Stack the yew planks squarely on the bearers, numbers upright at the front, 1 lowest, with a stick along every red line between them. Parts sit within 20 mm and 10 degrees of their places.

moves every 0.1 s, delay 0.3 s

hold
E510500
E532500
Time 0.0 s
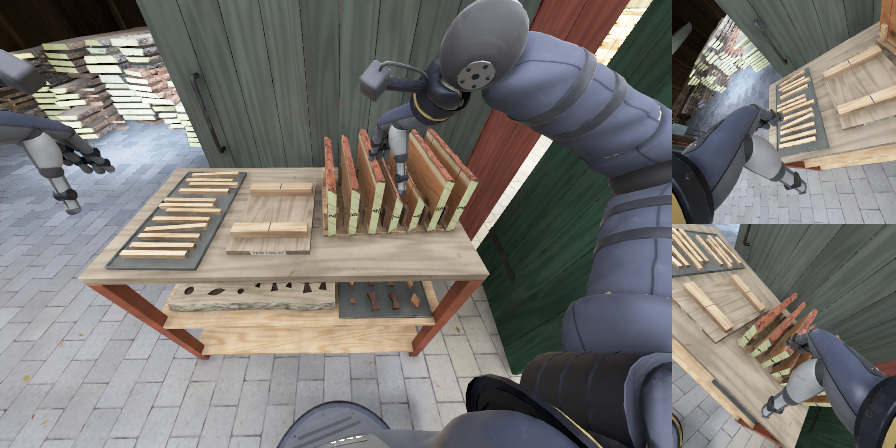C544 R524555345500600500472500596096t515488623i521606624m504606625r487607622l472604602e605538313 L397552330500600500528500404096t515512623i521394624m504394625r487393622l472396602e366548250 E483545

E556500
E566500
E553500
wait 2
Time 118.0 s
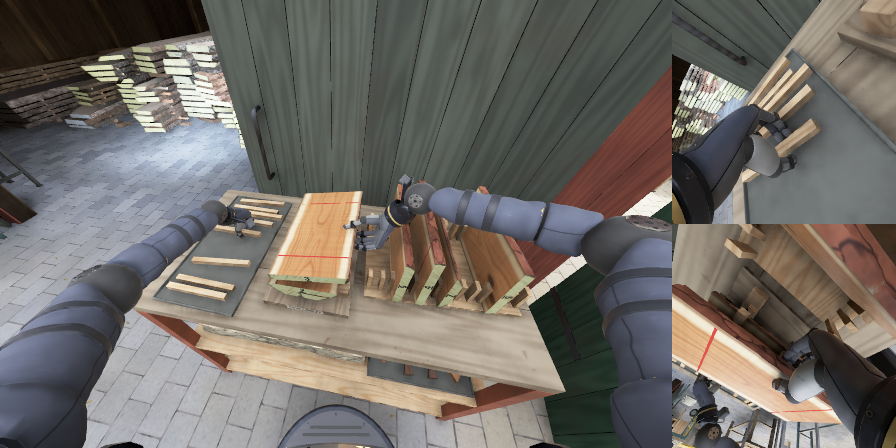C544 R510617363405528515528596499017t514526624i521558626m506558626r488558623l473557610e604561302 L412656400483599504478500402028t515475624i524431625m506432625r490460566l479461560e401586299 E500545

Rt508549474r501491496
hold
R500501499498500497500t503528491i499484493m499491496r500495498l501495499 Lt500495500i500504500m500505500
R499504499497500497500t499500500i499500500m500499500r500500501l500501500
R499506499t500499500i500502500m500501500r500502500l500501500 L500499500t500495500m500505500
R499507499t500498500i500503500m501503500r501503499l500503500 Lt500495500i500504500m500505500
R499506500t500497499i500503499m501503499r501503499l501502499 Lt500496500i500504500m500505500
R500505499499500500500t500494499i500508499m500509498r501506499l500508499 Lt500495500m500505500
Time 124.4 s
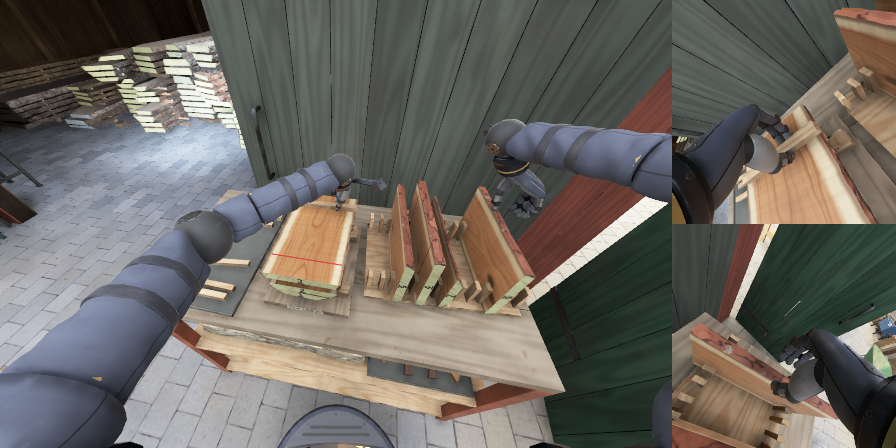C544 R616598368500600500599500487034t515523624i521571626m504572625r488572622l473574609e611533295 L502616393483599504481500402013t514467624i524439625m506439626r489457556l478458551e442571317 E500545

R449499501503498505500e489494507 L498495500t500502500i500498500m500498500
R446498501503498504500e485494510 L497485499t500503500i500497500m500497500
R447498500503498503500 L494476497t500504500i500496500m500496500
R447499500501499501500 L479477492500500499500t501505500i500495501m500494500r500502504l500502504
R448500499498501499500 L462484485500500498500r500501504l500501503
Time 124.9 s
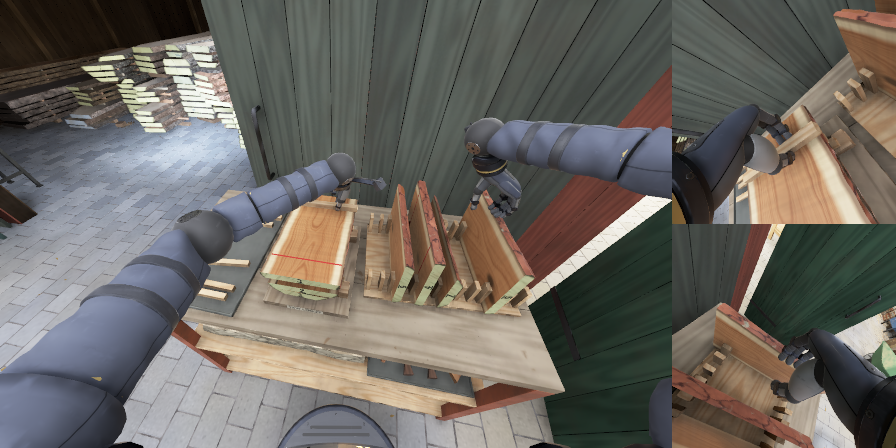C544 R595598369494600505599506490034t515523624i521571626m504572625r488572622l473574609e605530299 L502615392483599503481500402017t514470625i524438625m506437626r489457556l478458551e441570317 E500545

R458501499496503495500 L450494481499500497500r500502507l501502506
R472502498495504493500 L447502479499501497500i500499500r500500504l501500503e443506484
R487502498496502496500 L448508479499501498500r500500504l500500503e445506480
L451510479499500498500r500500502l500500502e449507476
L452512478499500498500r500500502e452508472
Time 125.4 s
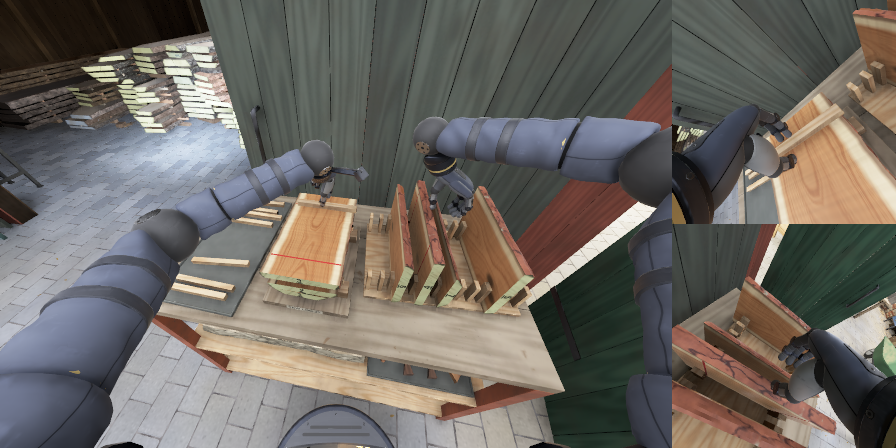C544 R570598368498600503599502489034t515523624i521571626m504572625r488572622l473574609e591531308 L485606386486599504481501402028t515475624i524432626m506431626r490459561l478460556e418571313 E500545

L452512478499500498500e454506469
L450515479499500498500r500500501l501500501e457503467
L449517480499501498500r500501501
L451518480499501498500
L453519479499500498500r500501501l500501501
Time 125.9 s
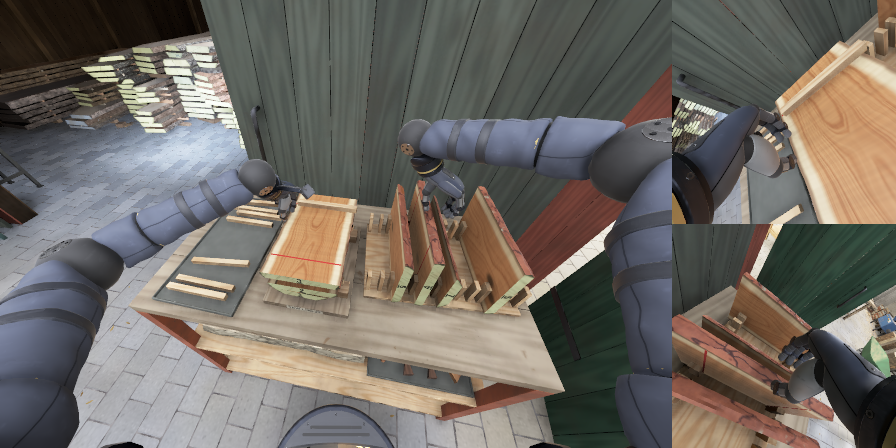C544 R568598368500600500599500488034t515523624i521571626m504572625r488572622l473574609e589531309 L458612374490599503480501402028t515475624i524432626m506431626r490459565l478460558e391574298 E500545

L454520479499500498500
L453520479
L453521479500500498500
L453523479499500498500
L455525480499501498500
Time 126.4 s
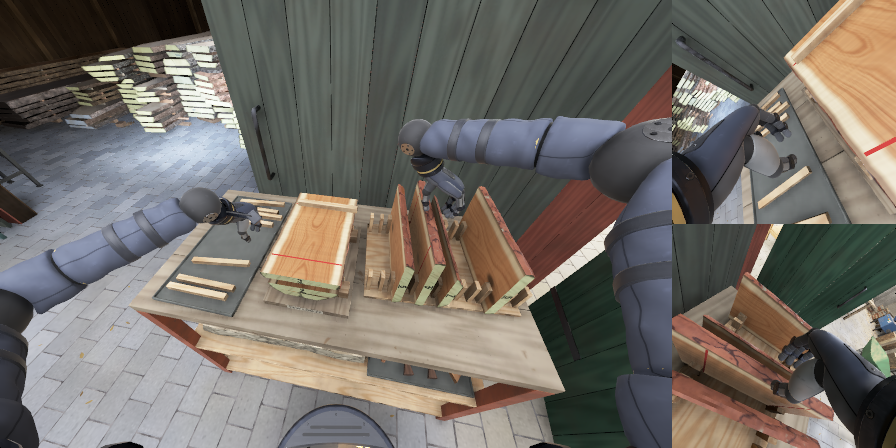C544 R568598368500600500599500488034t515523624i521571626m504572625r488572622l473574609e589531309 L432623363494600502479501402028t515475624i524432626m506431626r490460566l478461560e373573276 E500545

L457527480499501498500
L458530481499500498500
L461532483500500498500
L469530486500500498500
L479525490
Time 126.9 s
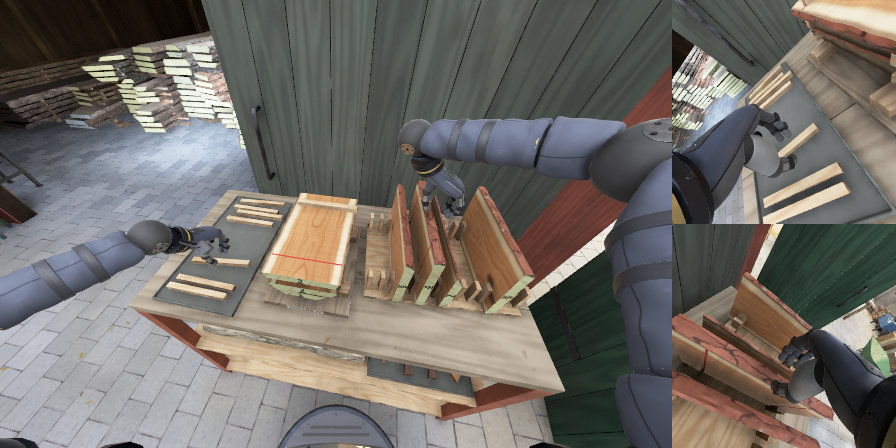C544 R568598368500600500599500488034t515523624i521571626m504572625r488572622l473574609e589531309 L407636352498600501478500402028t515475624i524432626m506431626r490460566l478461560e365568259 E500545

L490514495
L497505499
hold
hold
R497508501500501500500 L501509500
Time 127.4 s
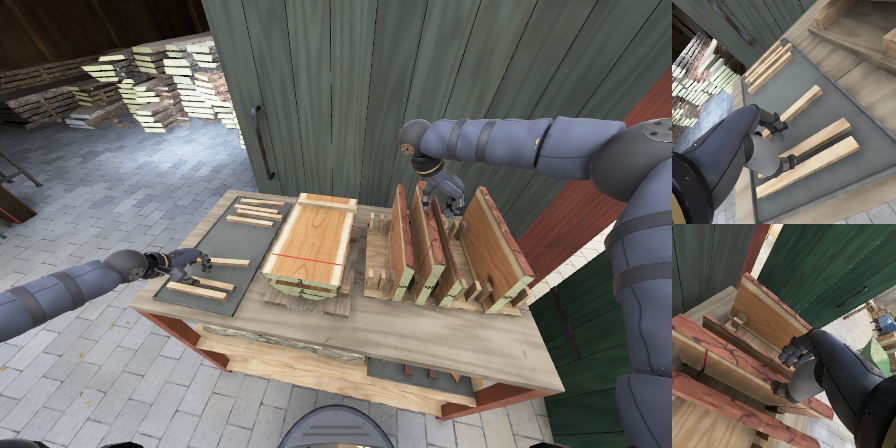C544 R568598368500600500599500488034t515523624i521571626m504572625r488572622l473574609e589531309 L395649347500600501478501402028t515475624i524432626m506431626r490460566l478461560e364567255 E500545

R495517501e493506505 L501517500
R497522501 L500514500
R501522500 L500507501
R502522500 L500507500
R502519499 L500506501t500504501
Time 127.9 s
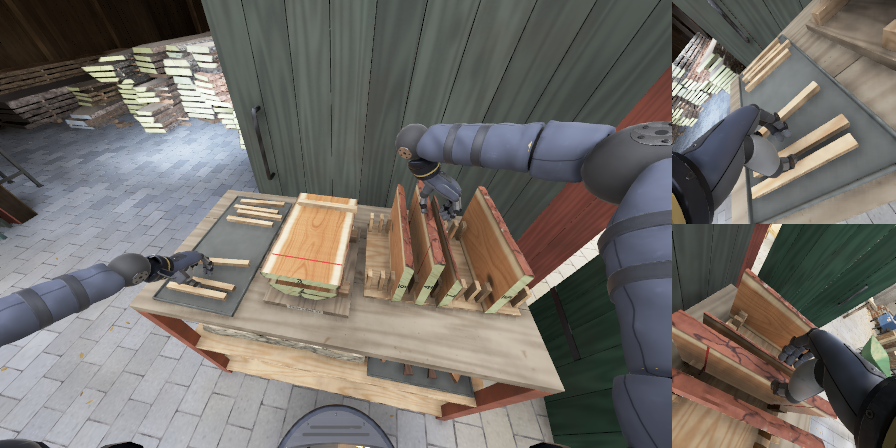C544 R567603368500600500599500487034t515523624i521571626m504572625r488572622l473574609e587533310 L395653347500600501479501402027t515474624i524432626m506431626r490460566l478461560e364569256 E500545

R501511500 L501504506e502501507
L502504507
hold
hold
L500499500
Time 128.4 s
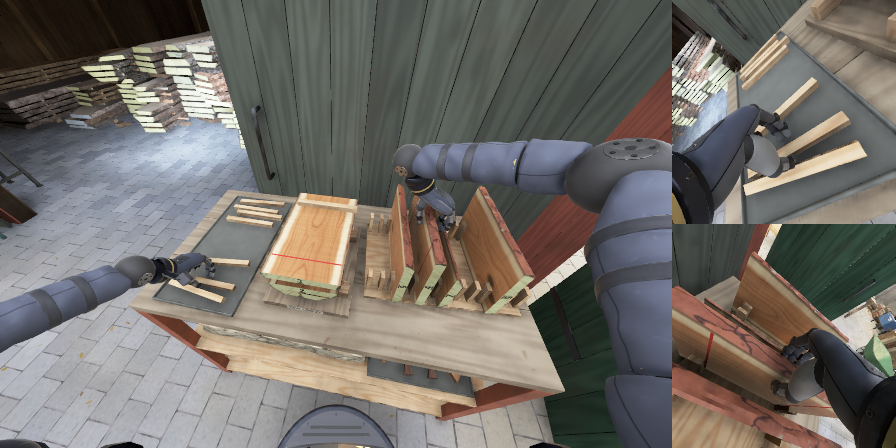C544 R568612368500600500599500487034t515523624i521571626m504572625r488572622l473574609e588538311 L395656349500600501478501402028t515475625i524432626m506431626r490460566l478461560e366571259 E500545

R500500499
hold
hold
Ri500494500m500493500r500492500l500493500
Ri500490500m500489500r500490500l500489500
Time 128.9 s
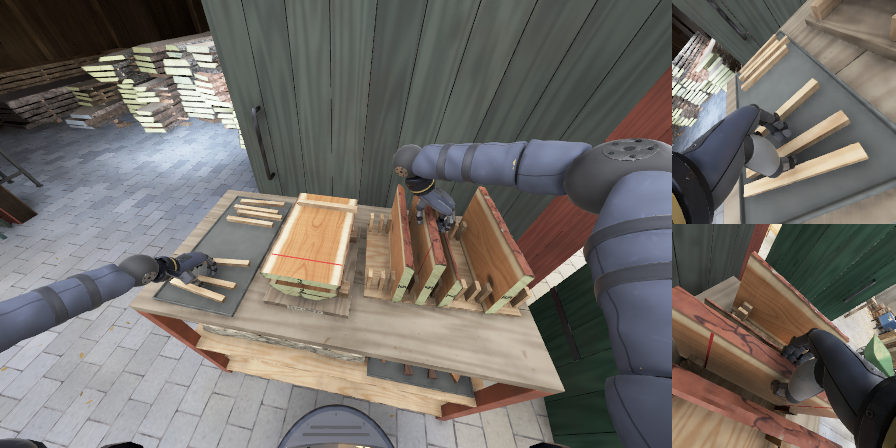C544 R568612368500600500599500487034t515523624i521571626m504572625r488572622l473574609e588538311 L396656349500600501479501402028t515475625i524432626m506431626r490460566l478461560e366571259 E500545

hold
hold
hold
Ri500499500
hold
hold
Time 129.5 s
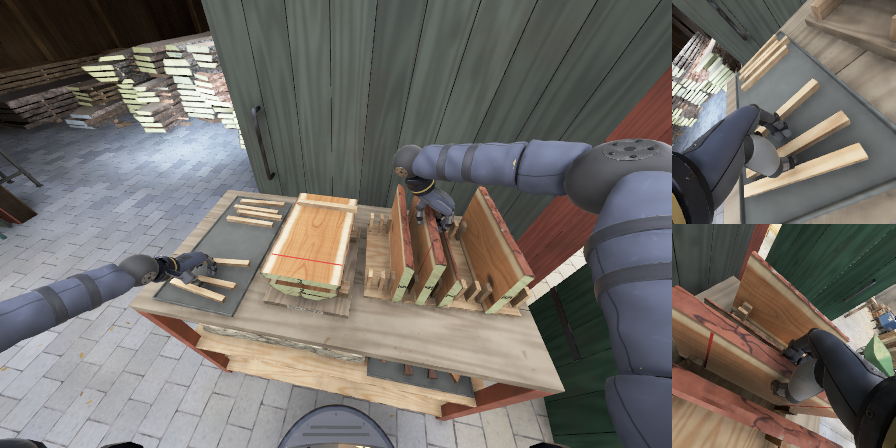C544 R568612368500600500599500487024t514522625i521561626m504561625r488562622l473564609e588538311 L396656349500600501479501402028t515475625i524432626m506431626r490460566l478461560e366571259 E500545

hold
R500499500t500507500i500495500m500496500r500496500l499496500 Lt500495500i500505500m500505500
Ri500494500m500495500r500495500l499495500 L500499500t500494500i500506500m500506500
R500499500t500503500i500496500l500495500 Lt500494500i500506500m500506500
Rt502523494i499489496m500496498r500497499l500495500 Lt500495500i500506500m500506500
Rt505542482i499480490m500491495r500495498 Lt500495500i500506500m500506500
Rt508555468i498472484m501487492r500493497 Lt500500499i500502499m500506499
Rt508553470l501496499 Lt500493498i499503499m500503498l501500499
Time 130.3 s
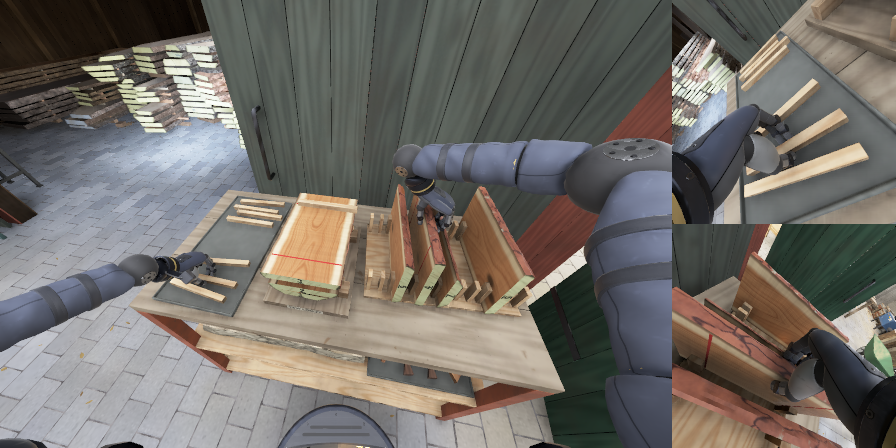C544 R568612368500600500599500487020t514523625i521558626m504558626r488558622l472558609e588538311 L396656349500600501479501402016t515469625i524438626m506438626r490460566l478461560e366571259 E500545

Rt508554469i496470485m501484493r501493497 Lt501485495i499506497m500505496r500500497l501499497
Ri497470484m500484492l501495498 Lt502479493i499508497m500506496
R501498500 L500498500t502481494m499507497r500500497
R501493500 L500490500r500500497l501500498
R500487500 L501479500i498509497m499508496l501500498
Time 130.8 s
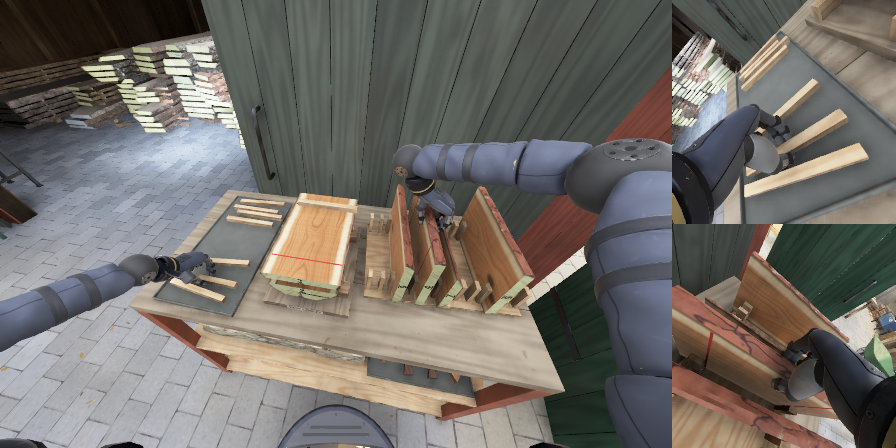C544 R568612368500600500599500487017t515526625i521558626m506558625r488558622l472557610e588538311 L396656349500600501479501402013t515468624i524440625m507439625r490460564l479460557e366571259 E500545

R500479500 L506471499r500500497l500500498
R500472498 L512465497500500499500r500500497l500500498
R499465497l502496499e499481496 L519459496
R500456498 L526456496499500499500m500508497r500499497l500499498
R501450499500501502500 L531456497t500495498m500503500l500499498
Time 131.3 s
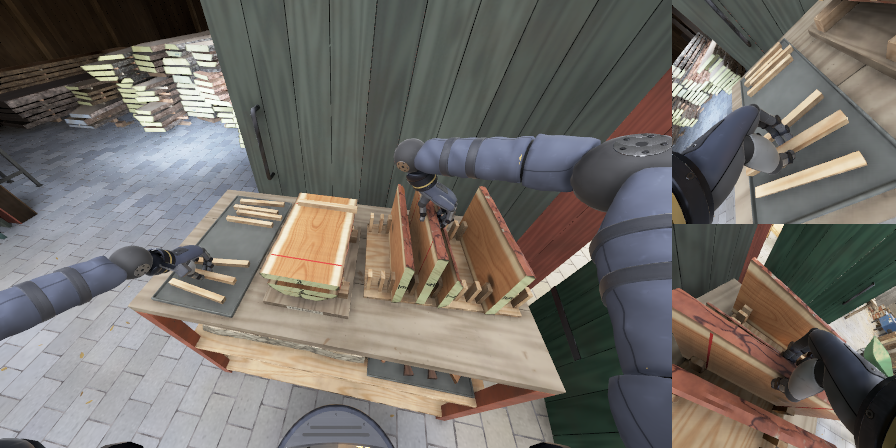C544 R568606368500600500599500488018t515526625i521558626m506558625r488558621l472557609e588535309 L398644349500600501479501402013t515468624i524440625m506440625r490460560l479460554e364566255 E500545

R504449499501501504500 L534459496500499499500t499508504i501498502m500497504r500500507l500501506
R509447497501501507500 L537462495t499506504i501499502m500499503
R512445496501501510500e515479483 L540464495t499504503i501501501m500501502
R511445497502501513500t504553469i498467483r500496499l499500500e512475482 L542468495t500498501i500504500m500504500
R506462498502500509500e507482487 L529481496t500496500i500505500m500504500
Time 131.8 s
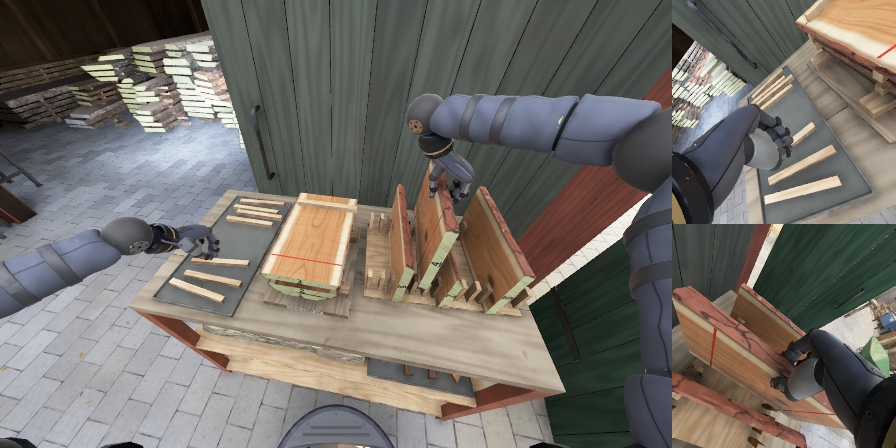C544 R570582368494600500599506487017t518527625i521559626m506558625r488556621l474554608e592524304 L415621347502600500480500402000t515460623i524444625m506445625r490460563l478461557e364563257 E500545

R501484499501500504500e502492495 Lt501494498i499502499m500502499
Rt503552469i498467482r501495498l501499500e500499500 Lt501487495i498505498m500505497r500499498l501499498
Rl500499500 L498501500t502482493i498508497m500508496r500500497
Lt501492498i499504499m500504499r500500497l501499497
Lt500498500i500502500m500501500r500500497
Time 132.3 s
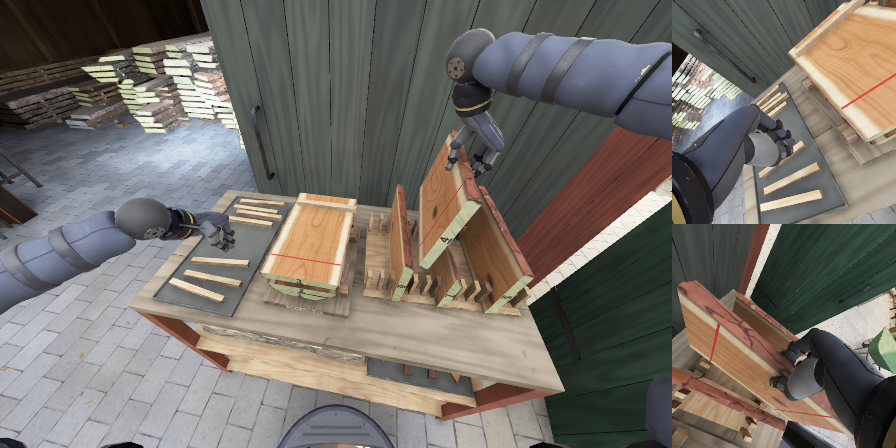C544 R572568368481598502597519486017t518527625i521560626m506558625r488556621l473554609e595517299 L427613346501600500480500402000t515457624i523448625m506449625r490460565l478461559e365565263 E500545

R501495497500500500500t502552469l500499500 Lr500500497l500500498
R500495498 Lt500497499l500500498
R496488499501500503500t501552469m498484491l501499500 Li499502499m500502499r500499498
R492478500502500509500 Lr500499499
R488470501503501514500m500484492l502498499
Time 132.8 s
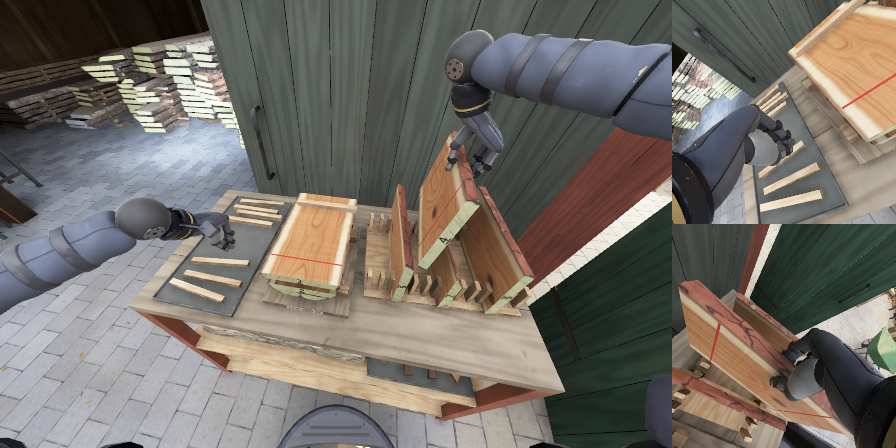C544 R572568368482598502597518486017t518527625i521560626m506558625r488556621l473554609e595517300 L427613346502600500480500402000t515457624i524448626m507449625r490460561l479460555e365565263 E500545

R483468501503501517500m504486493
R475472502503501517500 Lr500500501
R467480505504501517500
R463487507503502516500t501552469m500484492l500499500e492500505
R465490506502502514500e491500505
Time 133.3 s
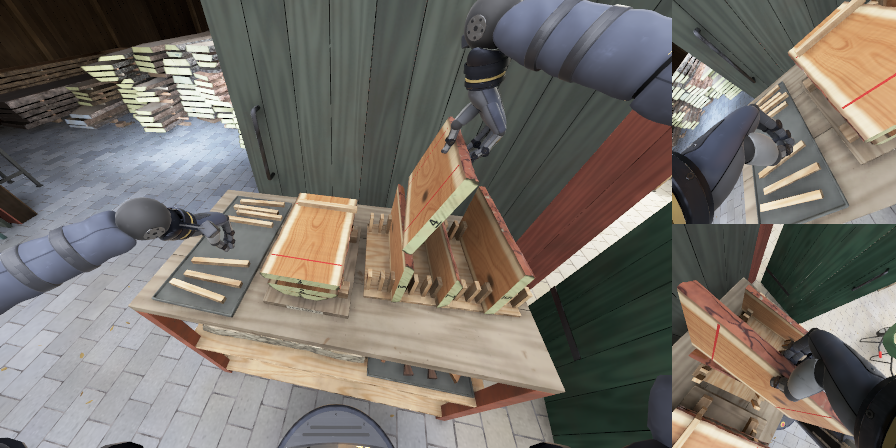C544 R563556369460591506590541486017t517527625i521560626m505558625r488556621l474553609e595515299 L427613346502600500480500402000t515457624i523448625m507449625r490459560l479460554e365565263 E500545

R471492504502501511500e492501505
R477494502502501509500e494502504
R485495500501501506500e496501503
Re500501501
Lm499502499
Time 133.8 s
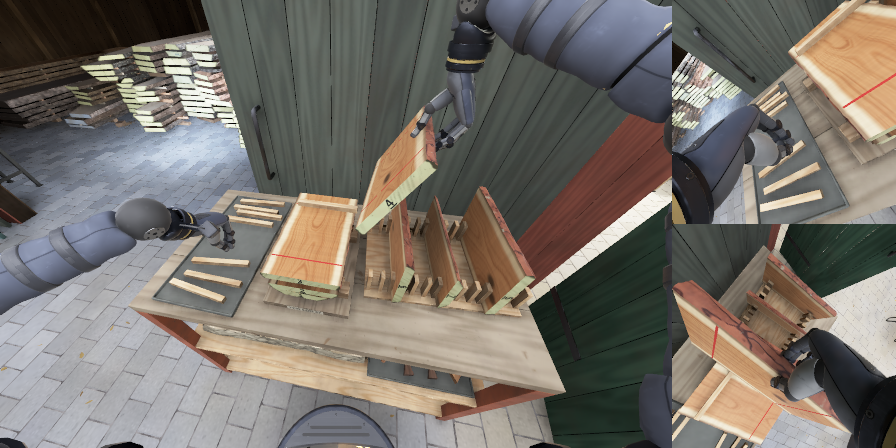C544 R545552373442581511579559486017t517527625i521560626m507558625r488556621l474553609e590516302 L427613346502600500480500402000t515457624i523448625m507449625r490459561l479460554e366565263 E500545

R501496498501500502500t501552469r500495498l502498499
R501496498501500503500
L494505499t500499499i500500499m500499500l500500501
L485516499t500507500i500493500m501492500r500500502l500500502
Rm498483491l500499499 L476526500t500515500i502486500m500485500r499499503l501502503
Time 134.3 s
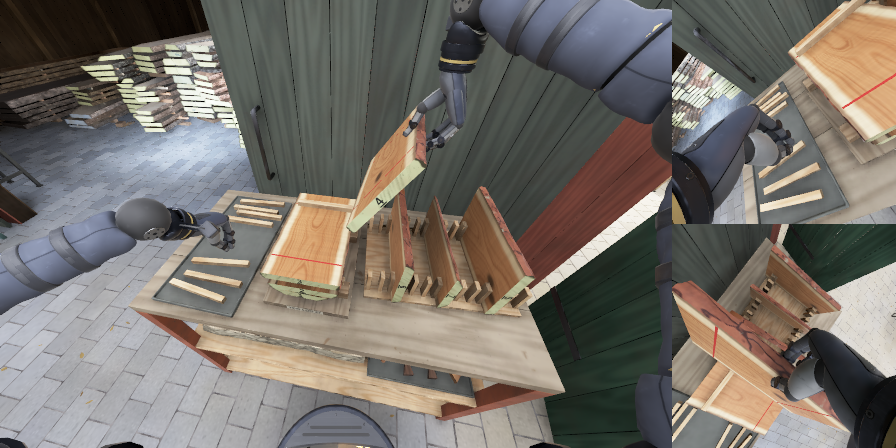C544 R544552373440579511578561485018t516527625i521560626m507559625r488557621l474554609e590517302 L427613346502600500480500402000t515457624i523448625m506449625r490459561l479460554e366565263 E500545

L469533501t500517500i500485500m500484500r499500504l501502503
L467536501500501501500m500490500r500500502l500501503
L467537501t500506500r500500502
L468537501r500500501
L470538501
